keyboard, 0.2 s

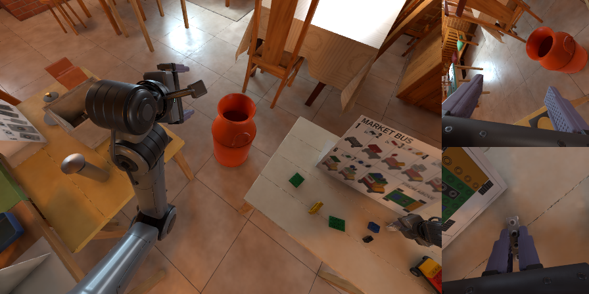R 743 756 10, 33 94 13, 38 0 -92, 15. L -91 318 314, 23 61 76, 5 77 -64, 94. Base. Camera 799, 0 90 44, 100 0 0

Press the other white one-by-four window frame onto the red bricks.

R> d2 r13 s5 e5 x15
